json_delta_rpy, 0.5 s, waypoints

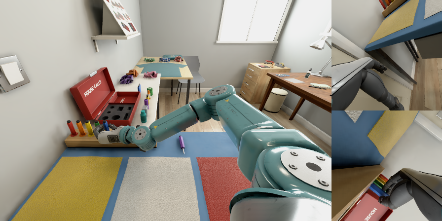R 648 -257 939, 93 -35 -14, 34 94 -4, 14, tips 15 30 124, 21 59 125, 4 59 125. L 332 106 794, -3 0 -100, -100 0 3, 96, tips 15 12 123, 21 -106 124, 4 -106 125. Base. Head -50 32. Camera 155 -69 1313, 55 -65 -53, -77 -64 0

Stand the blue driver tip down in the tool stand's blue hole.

{"right": {"position": {"x": -0.9, "y": -2.0, "z": 0.0}, "grip": 0.20, "thumb": {"thumb_x": -0.4, "thumb_y": -2.9, "thumb_z": 0.4}, "index": {"index_x": 0.1, "index_y": 3.8, "index_z": 0.4}, "middle": {"middle_x": -0.1, "middle_y": 3.3, "middle_z": 0.3}}, "base": {"forward": -0.3, "left": -0.2, "turn_left": 0.0}, "head": {"pan": 0.2, "tilt": 0.1}}
